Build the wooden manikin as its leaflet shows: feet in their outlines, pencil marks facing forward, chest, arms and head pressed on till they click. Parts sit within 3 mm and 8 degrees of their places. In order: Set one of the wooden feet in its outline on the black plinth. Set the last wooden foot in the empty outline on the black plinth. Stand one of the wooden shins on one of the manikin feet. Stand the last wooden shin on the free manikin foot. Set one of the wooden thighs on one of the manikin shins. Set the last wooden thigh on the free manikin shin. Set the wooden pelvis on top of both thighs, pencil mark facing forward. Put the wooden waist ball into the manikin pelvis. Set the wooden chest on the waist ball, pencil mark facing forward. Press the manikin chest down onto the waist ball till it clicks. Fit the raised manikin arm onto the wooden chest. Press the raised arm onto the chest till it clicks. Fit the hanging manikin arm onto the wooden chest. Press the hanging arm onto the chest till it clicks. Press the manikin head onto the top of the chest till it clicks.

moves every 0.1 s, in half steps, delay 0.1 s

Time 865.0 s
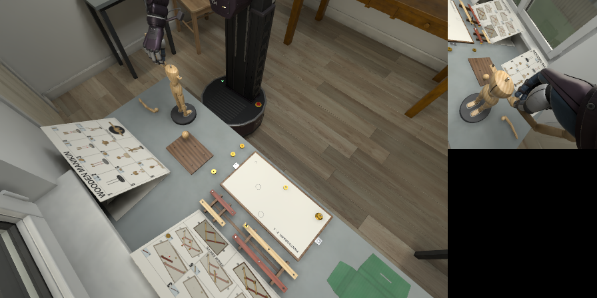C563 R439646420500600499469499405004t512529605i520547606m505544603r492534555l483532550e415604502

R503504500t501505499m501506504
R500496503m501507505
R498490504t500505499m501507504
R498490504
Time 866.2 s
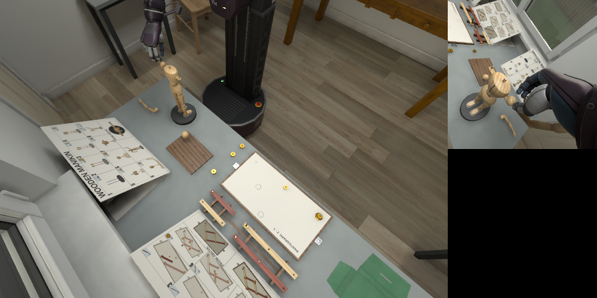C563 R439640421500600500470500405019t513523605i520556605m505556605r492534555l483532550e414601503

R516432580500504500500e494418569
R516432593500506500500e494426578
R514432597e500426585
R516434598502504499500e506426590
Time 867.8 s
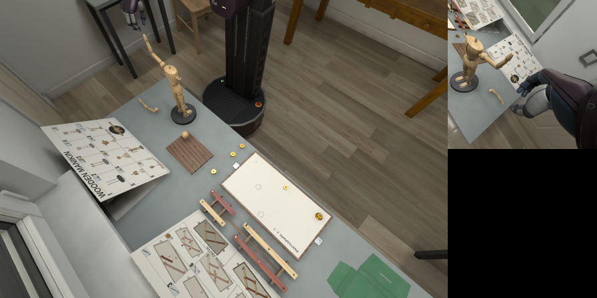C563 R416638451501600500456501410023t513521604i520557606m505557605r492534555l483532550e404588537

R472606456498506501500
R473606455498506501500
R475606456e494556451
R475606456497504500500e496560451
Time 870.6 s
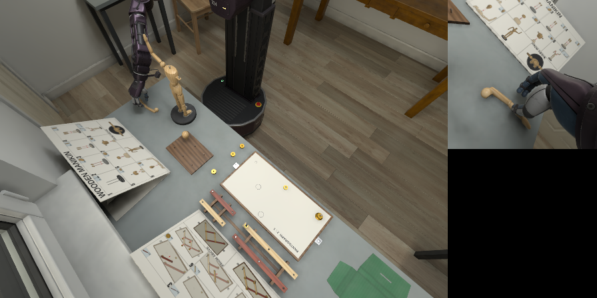C563 R400710422502600499446500416023t513521604i520557606m505557605r492534555l483532550e411634502

R510532497e512536496
R504530499500500500500
R504524499
R503514500
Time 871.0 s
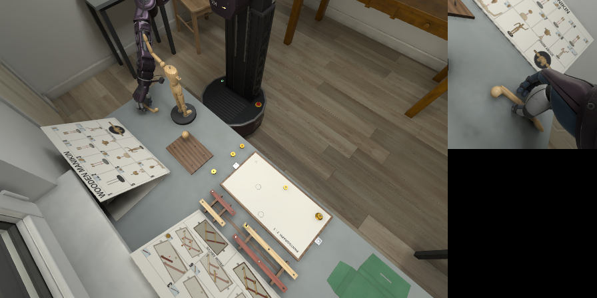C563 R402716421502600499446500416023t513521604i520557606m505557605r492534555l483532550e414641501

hold
hold
Rt500505500i500494499m500496500
Ri500494500
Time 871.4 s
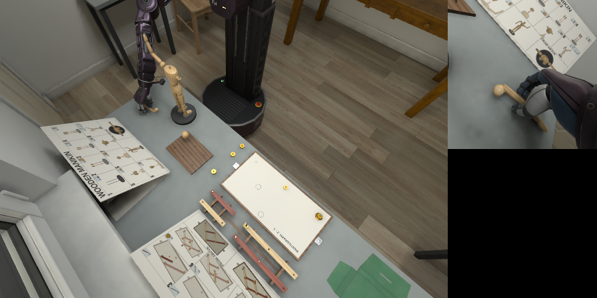C563 R403718420502600498446500416022t513521605i520557606m505556605r492534555l483532550e415642500

Ri500494500m500496500
Rt500506500i500495500m500496500
Rt500506500i500494500m500496501
Rt500507499i500494499m500496500
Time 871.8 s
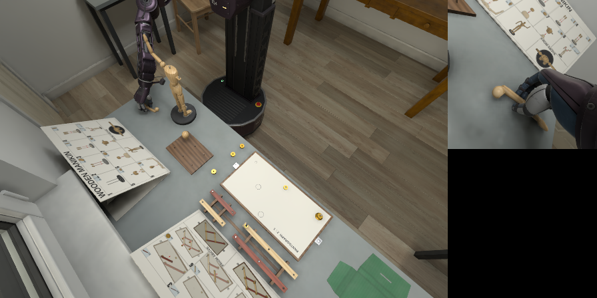C563 R403718421502600499446500416014t513523605i520550606m505552605r492534555l483532550e415642501

Rt500509499i500494500m500495500
Rt500504499i500497500m500494500
Rt500504499m500499500
Rt501509497i499496498m500498498l500500499
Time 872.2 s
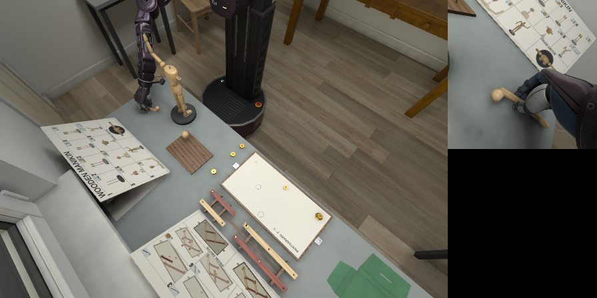C563 R403717420502600498446500416009t512525605i520546606m506547606r492534555l483532550e415642501

Rt501514496i499495498m499497498r500500497l500500498
Ri499495498
Rl501500498
Rm500496498r500500498l501500498
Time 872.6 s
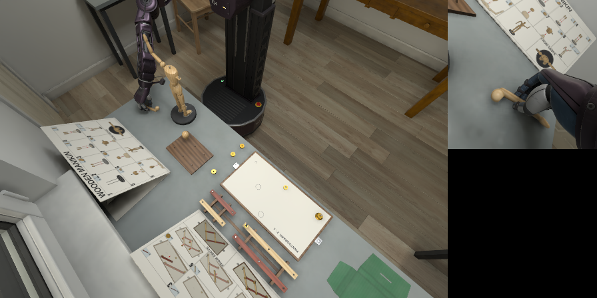C563 R403718421502600499446500416008t512526605i520546606m505548605r492534552l483533547e415642500

hold
Rr500500498l500500498
hold
Rr500500498l500500498
R502494506
R503478516r500501498l500501498
R508464538
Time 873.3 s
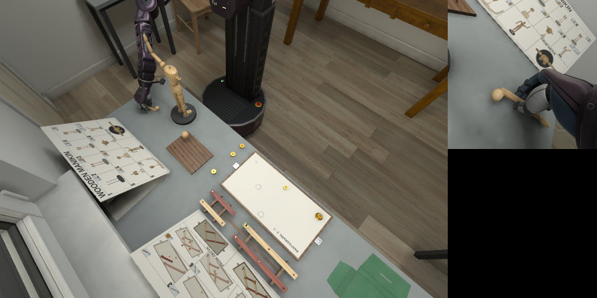C563 R403716422502600499446500416008t512527605i520546606m505548605r492534549l482533544e413641502

R514460568t502511497i498493497
R520464594
R522466606m500495498r500501499l500501499e446466585
R523466608e452466593
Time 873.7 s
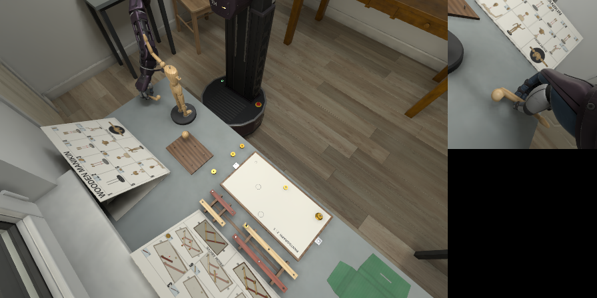C563 R406709438501600498446499416008t512527605i520546606m505548605r492535548l482534543e402634517

R524466609e461470591
R523466608e468478593
R522470603e475482590
R519474590e482480579
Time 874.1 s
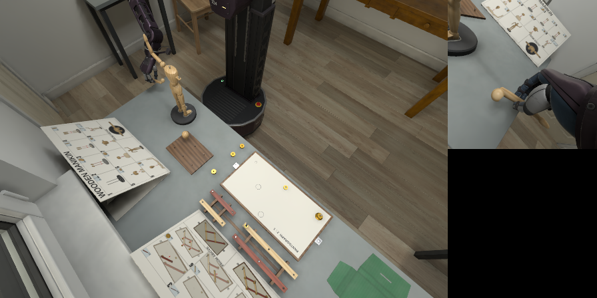C563 R409703456501600498446499416008t513526605i520546606m506548605r492535547l482535543e397630530

R517478571
R514486548
R506492523502500499500
hold
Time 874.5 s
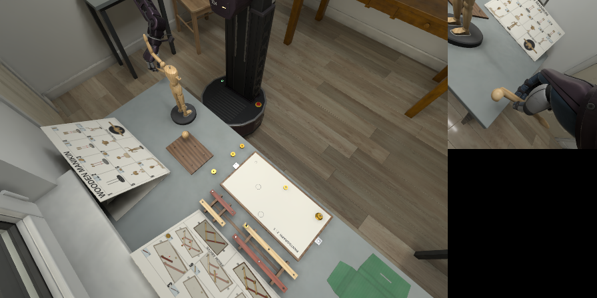C563 R412700469502600498446499416008t513526605i520546606m506548605r492535547l482535543e394627543

hold
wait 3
R501500502
hold
hold
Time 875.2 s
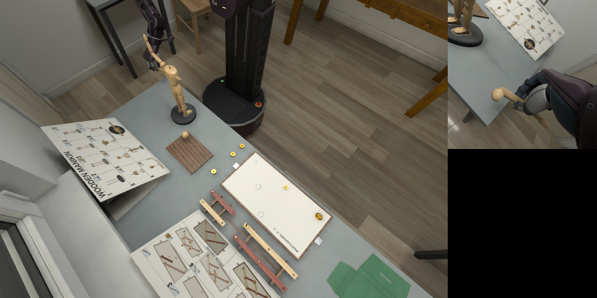C563 R412700469502600498446500416008t513526605i520546606m506548605r492535547l482535543e394627544

hold
hold
B500498503
B499494508
B498489515
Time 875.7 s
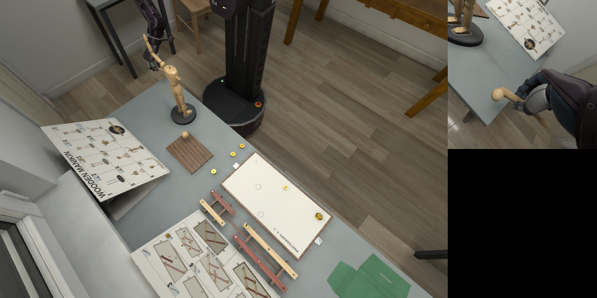C563 R412700469502600498446500416008t513526605i520546606m506548605r492535547l482535543e394627544

R501500502 B497484521
B497480527
B496475533
B496471539
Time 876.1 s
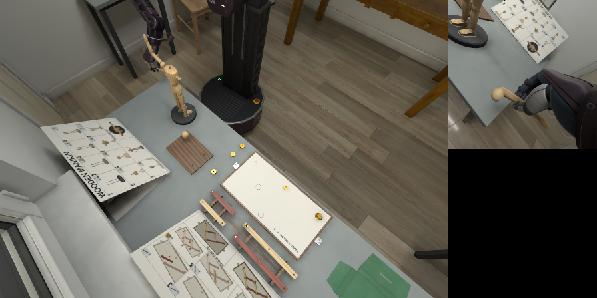C563 R412700468502600498452500412008t513526605i520546606m506548605r492535547l482535543e390627542

B495467545
B495464550
B495460555
B495456560
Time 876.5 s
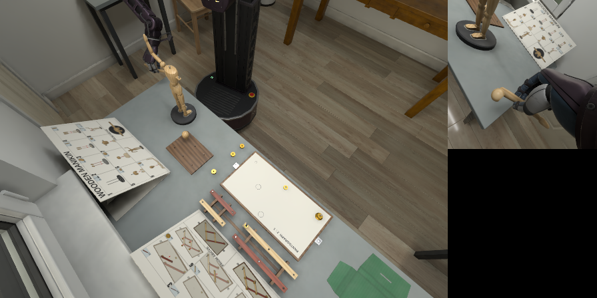C563 R413700466502600499464500407008t513526605i520546606m506548605r492535547l482535543e381627536

B494453564
B494449569
B494446572
B493444576
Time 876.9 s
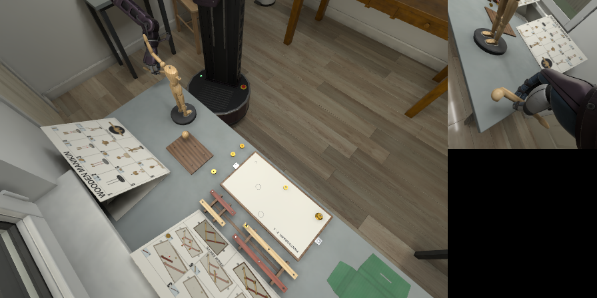C563 R414700463503600499483500401008t513526605i520546606m506548605r492535547l482535543e370627526

B493441580
B494440581
B494437585
B494437585
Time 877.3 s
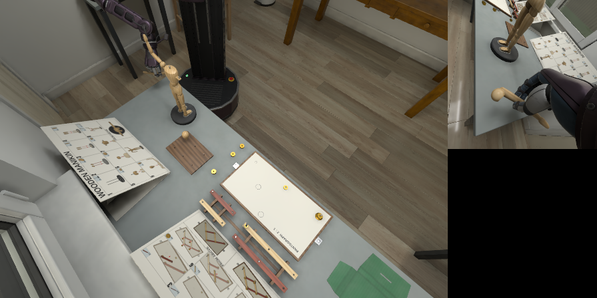C563 R416700459503600500509500400008t513526605i520546606m506548605r492535547l482535543e356627507

B493435588
B493436587
B493435588
B494435588
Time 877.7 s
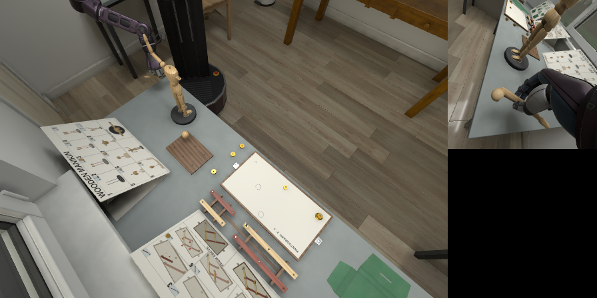C563 R420700457503600501531500405008t513526605i520546606m506548605r492535547l482535543e351627492

B494435589
B494437586
B493436586
B493437585
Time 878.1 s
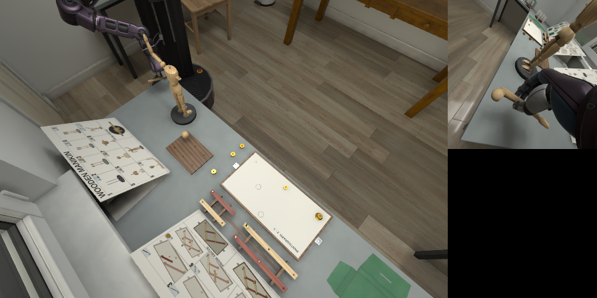C563 R424700455502600501555500416008t513526605i520546606m506548605r492535547l482535543e348627472

B493439582
B494442579
B494444576
B494447572
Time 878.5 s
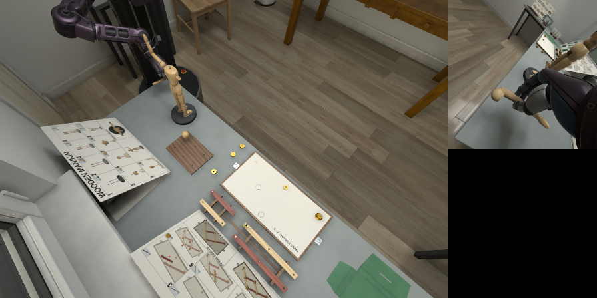C563 R428700454502600502573500432008t513526605i520546606m506548605r492535547l482535543e351627452

B494449569
B494452565
B494456560
B495459555
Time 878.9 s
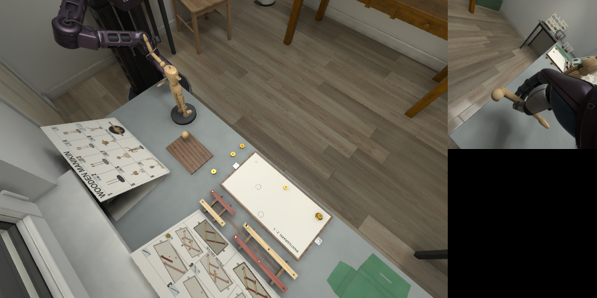C563 R431700454502600502586500449008t513526605i520546606m506548605r492535547l482535543e358627434

B495463550
B495467546
B496471540
B497475534
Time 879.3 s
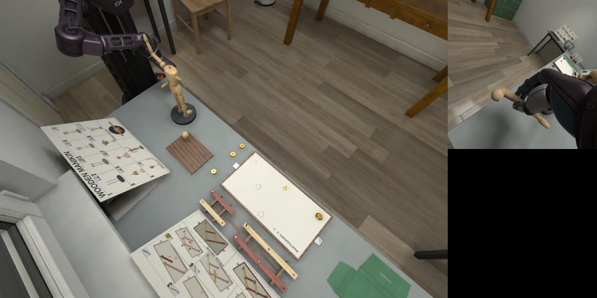C563 R434700455501600502592500461008t513526605i520546606m506548605r492535547l482535543e364627424

B497480527
B497484522
B498488516
B499493509
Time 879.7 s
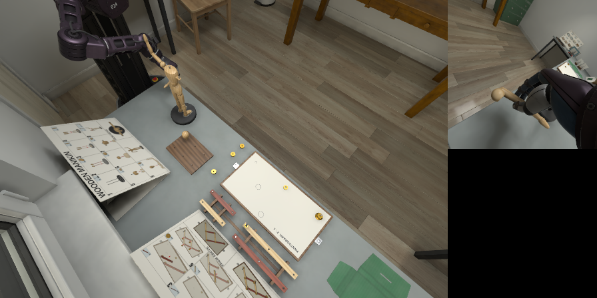C563 R435700455501600503595500468008t513526605i520546606m506548605r492535547l482535543e367627420

hold
hold
R500474503503502495500
R497448500508504491500
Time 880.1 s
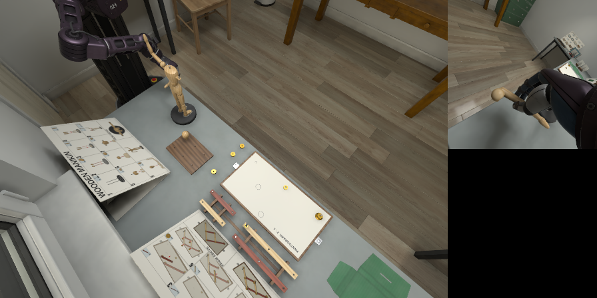C563 R435700455501600503595500468008t513526605i520546606m506548605r492535547l482535543e367627420

R496420498513504487500
R497404500516506485500
R498390501516506482500e448456490
R497386500518508480500
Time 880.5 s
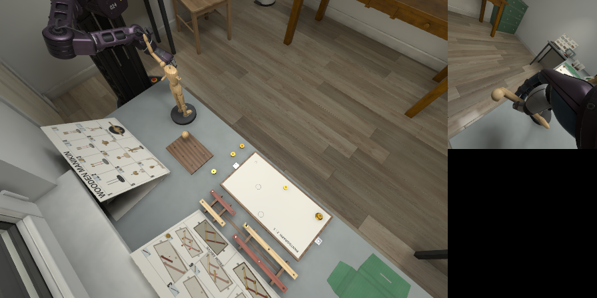C563 R435681455513598513593493464008t513526605i520546606m506548605r492535547l482535543e357620417

R497384500518508480500
R497386500519508482500
R497384500519506482500
R498386501518506480500e456470503
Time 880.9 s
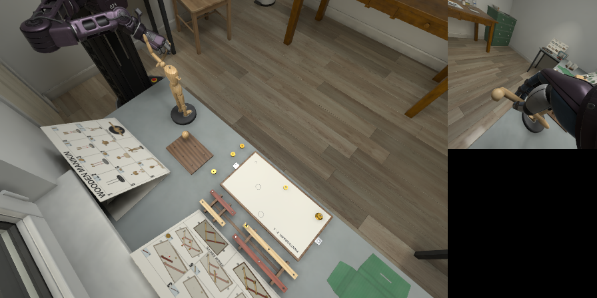C563 R435661455525594522590487458008t513526605i520546606m506548605r492535547l482535543e349615416

R498384501518508480500e458470503
R498386501518508480500e461474503
R497384500518508480500
R499386498519508479500
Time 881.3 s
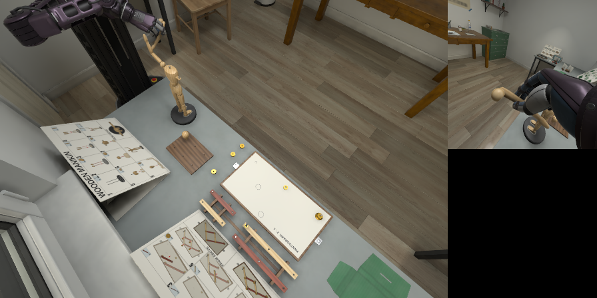C563 R435637455538587532585480452008t513526605i520546606m506548605r492535547l482535543e341609417

R501388494520508481500
R509390485521508478500
R525406464522508477500
R540426442523508474500e497502500
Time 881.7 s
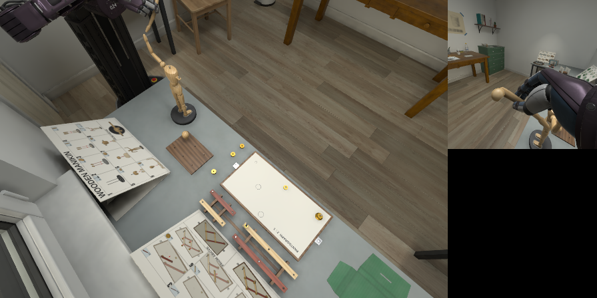C563 R437613452554573542578475443008t513526605i520546606m506548605r492535547l482535543e337606418

R552456421524508475500e503508497
R559480411521510478500e510510497
R565498406519510479500t501510498i499494498r499501499l500501500
R565502406518510478500
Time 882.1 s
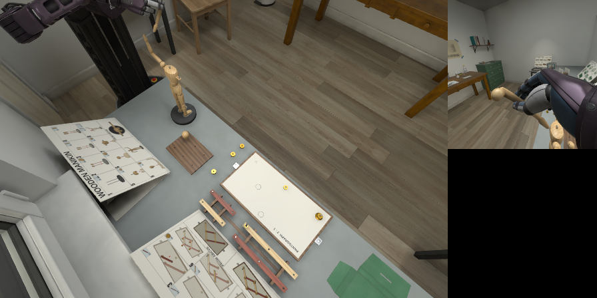C563 R447606437565559548572473436008t513526605i520546606m506548605r492535547l482535543e338607417

R564504404519508479500
R560504402519508479500
R546506398518510480500
R532506394518510480500
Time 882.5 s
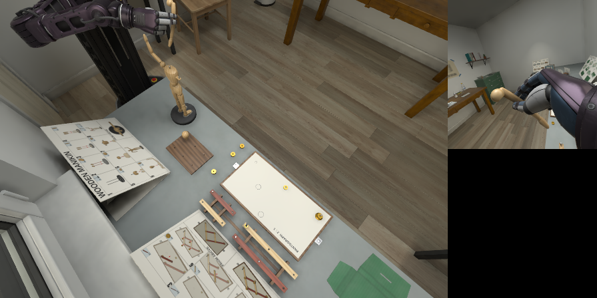C563 R459606418575543551565473429008t512526605i520546606m506548605r491536547l481535543e346610417

R515510392518510478500
R503520399518510478500
R496540423518508480500
R497556448516508482500
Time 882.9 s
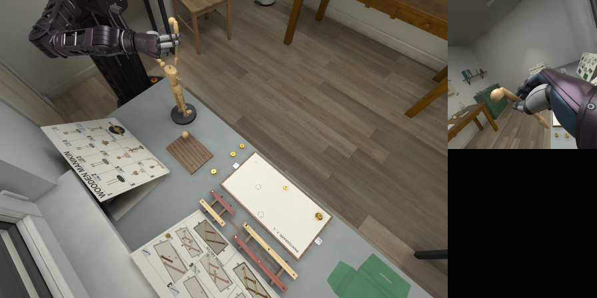C563 R462610395583523551556474421008t512526605i520546606m506548605r491536547l481535543e353623416

R498562476513506484500
R498558491511506488500
R498556501510504490500
R499554506510504490500
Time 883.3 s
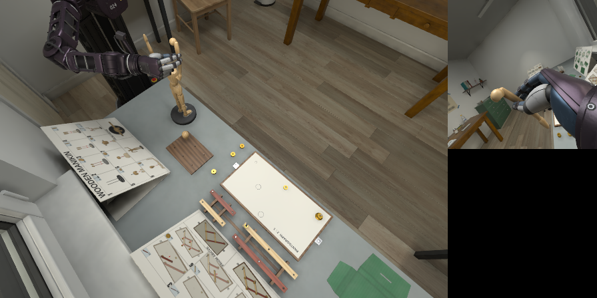C563 R462620391586513549551476417008t512526605i520546606m506548605r491536547l481535543e353633417

R499554506508504491500
R499552506508504491500
R498552504508504491500
R501554504508502491500
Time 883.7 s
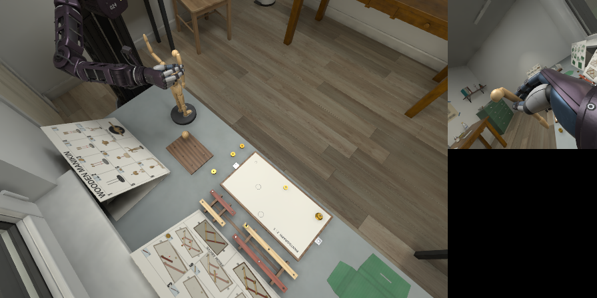C563 R462631392588504547547478415008t512526605i520546606m506548605r491536547l481535543e353644419

R501554504508502491500
R500554503508504491500
R498552504510504490500
R499554506508504491500
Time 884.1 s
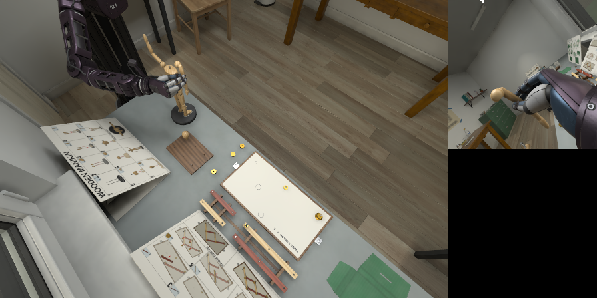C563 R462643392589495545543480412008t512526605i520546606m506548605r491536547l481535543e356660425

R498556510508504491500
R494552518506504492500t501511497
R487540529506502495500
R485524535
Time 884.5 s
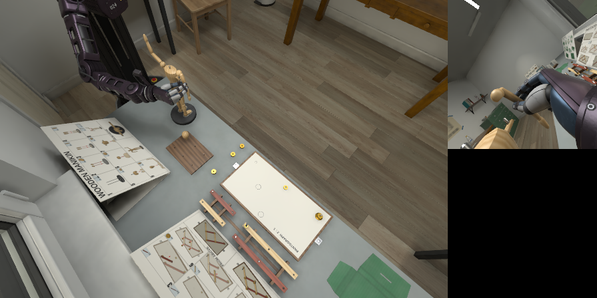C563 R461653395590489543540483410008t512526605i520546606m506548605r491536547l481535543e357671433

R490508526
hold
hold
R500498503
hold
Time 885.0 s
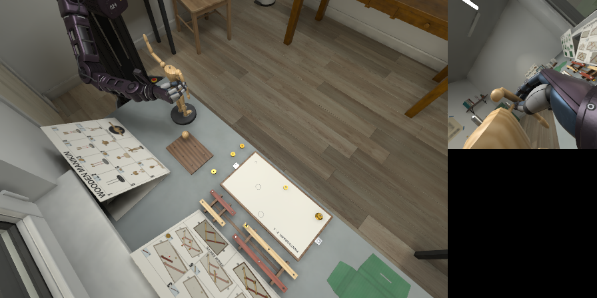C563 R460654397590488543540483410008t512526605i520546606m506548605r491536547l481535543e354672433

R500502503499498498500
R501506502497494500500
R501510502497494500500
R501508502
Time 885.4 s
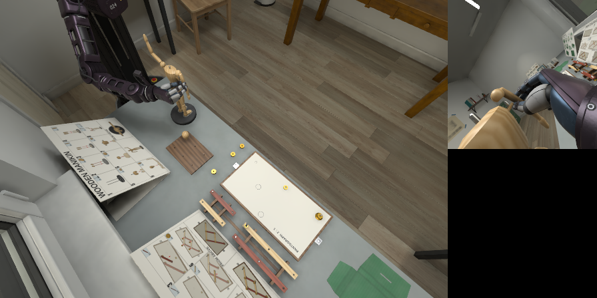C563 R460655397588488545543482412008t512526605i520546606m506548605r491536547l481535543e356673434

R500508503500498500500
R500506503
R500506503
R500508503
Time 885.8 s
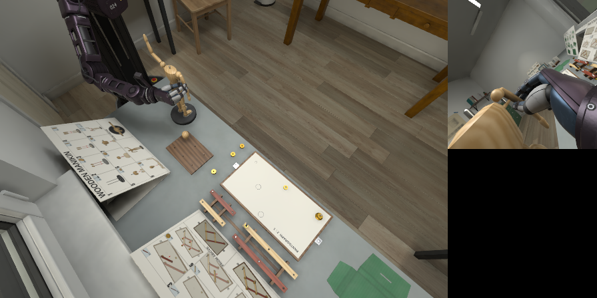C563 R460657398588488546544482412008t512526605i520546606m506548605r491536547l481535543e356674435

R500508503
R500506503
R498504501
hold
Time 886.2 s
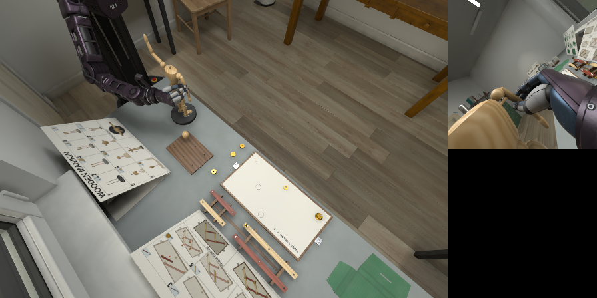C563 R460659398588488546544482412008t512526605i520546606m506548605r491536547l481535543e357674436

R500500503
hold
Rt502511497
hold
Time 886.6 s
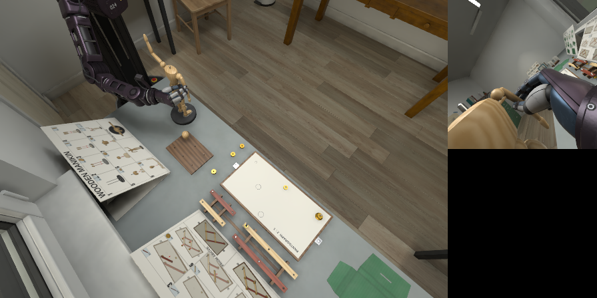C563 R460659397588488546544482412008t512526605i520546606m506548605r491536547l481535543e357675436

hold
Rt501508498i499495499m499497499
Rt500502500i500499500m500499500
Rt500499500i500501500m500501500
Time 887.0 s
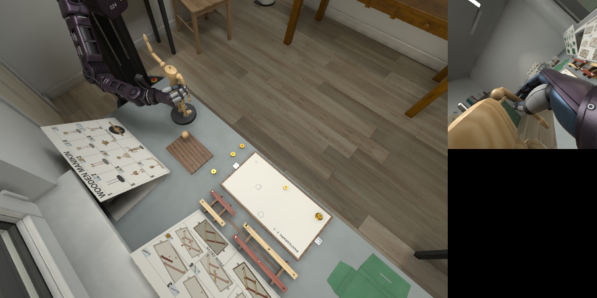C563 R460659397588488546544482412009t513526605i520547606m505548606r491536547l481535543e357675436

Rt500497500i500503500m500503500
Rt500495499i500507499m500506499
Rt500491499i500513499m500510500r500500501l500499501
Rt500495499i500510499m500508500r500498505l500499503
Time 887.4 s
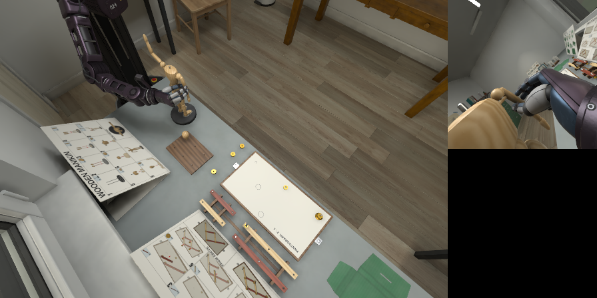C563 R460659397588488546544482412017t512522605i520551606m505553605r491536547l481535543e357675436

Rt500498500r500499504l500499504
Rt500501500r500498506
Rl501499504
Rt500501500r500499504
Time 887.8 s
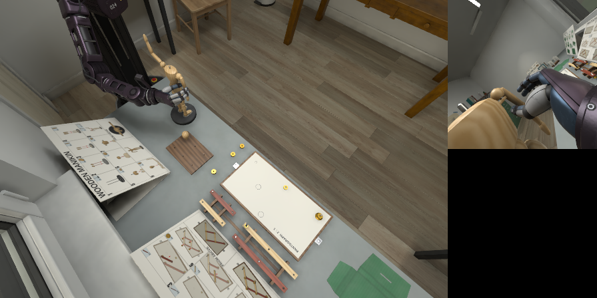C563 R460659397588488546544482412028t512518605i520559605m505559605r491534553l481534547e357675436

hold
R494498499
R478502492l500500501
R460504483
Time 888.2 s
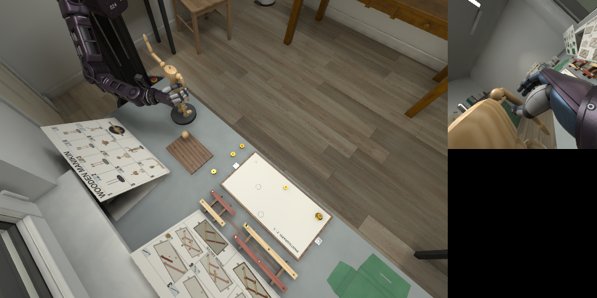C563 R459659397588488546544482412027t512519605i520559605m505559605r491534555l482533549e357675436

R451504478
R454504478
R471502487
hold
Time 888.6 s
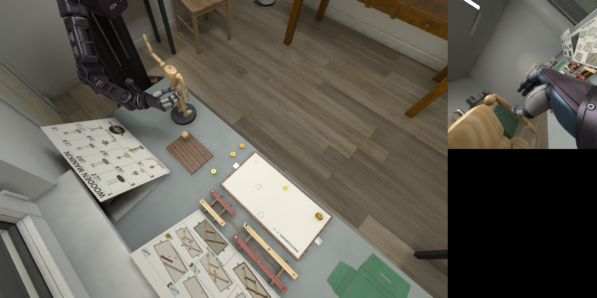C563 R450660393588488546544482412027t512519605i520559605m505559605r491534555l482533550e351675435

R498498501
hold
Rt500502500m500498500
R500492503494498508500t500506500i500496501m500495500
R500482503485496520500m500495500
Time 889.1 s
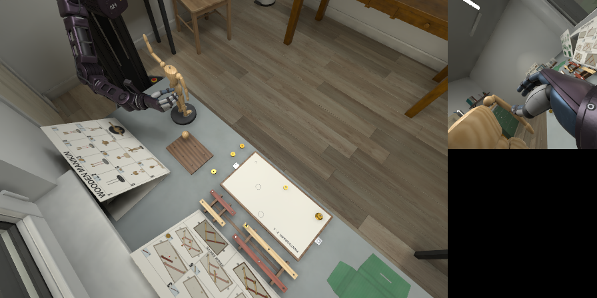C563 R450660392588489546544482412026t513520605i520559605m505558605r491534555l482533550e350675435

R501472502477494529500t500505500i500495500m500496500
R501470502474494531500t500503499i499497499m500498499
R500470503474494531500t501508498i499495499m500496499r500500498l501500499
R500470503477494532500t500501500i500498500m500499500r501500500l501500500
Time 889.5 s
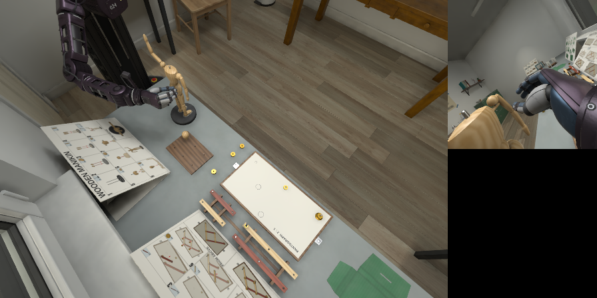C563 R450656392586512549551478417014t513526604i520554605m505553605r491534555l482533550e345665427

R501470504477494532500t500499500
R501470504475494533500r500500501
R504472507475494533500
R504474507475494533500
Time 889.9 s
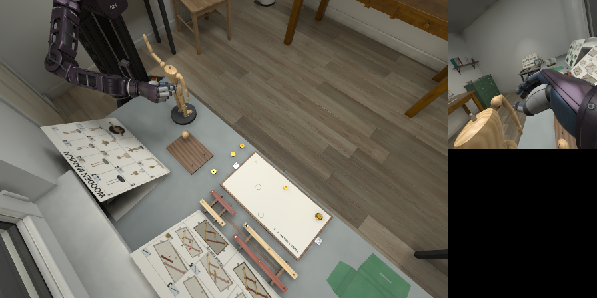C563 R450652393579538548559477423012t513527604i520552605m505552605r492534555l482533550e342648419

R506474511474494531500
R506474513474494531500
R507476515475494533500
R508478516475494533500
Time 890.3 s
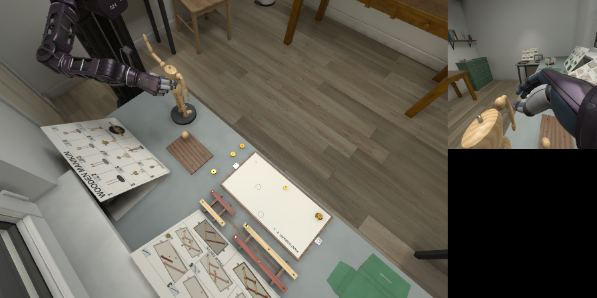C563 R451648394566562543567478429013t513527604i520552605m505552605r492534556l482533550e344637416

R511478517475494533500
R511478520475494533500
R510478518476494530500
R511480520476494530500
